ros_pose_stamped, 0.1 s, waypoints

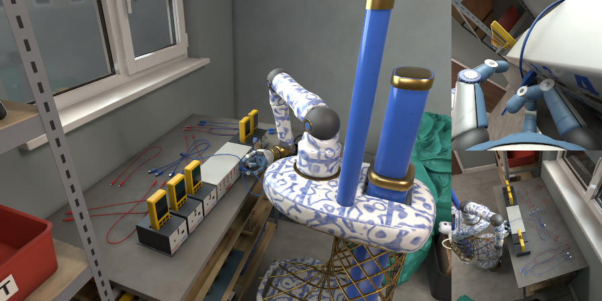R 369 -62 812, 46 88 -5, 21 -17 -96, 37, tips 0 -42 144, -18 -10 95, -5 17 148. Base. Camera -118 975 1501, 43 -77 -47, -88 -47 -4
pose: {position: {x: 0.3692, y: -0.0616, z: 0.8120}, orientation: {x: -0.722, y: 0.077, z: -0.252, w: 0.640}}
gripper: {position: 0.0373}
thumb: {thumb_x: 0.0000, thumb_y: -0.0422, thumb_z: 0.1442}
index: {index_x: -0.0178, index_y: -0.0101, index_z: 0.0954}
middle: {middle_x: -0.0049, middle_y: 0.0166, middle_z: 0.1480}
base: {forward: 0.0000, left: 0.0000, turn_left: 0.000}

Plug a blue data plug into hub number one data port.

pose: {position: {x: 0.3695, y: -0.0617, z: 0.8121}, orientation: {x: -0.721, y: 0.077, z: -0.252, w: 0.640}}
gripper: {position: 0.0316}
index: {index_x: -0.0177, index_y: -0.0100, index_z: 0.0954}
middle: {middle_x: -0.0063, middle_y: 0.0080, middle_z: 0.1441}
base: {forward: 0.0004, left: -0.0001, turn_left: 0.000}
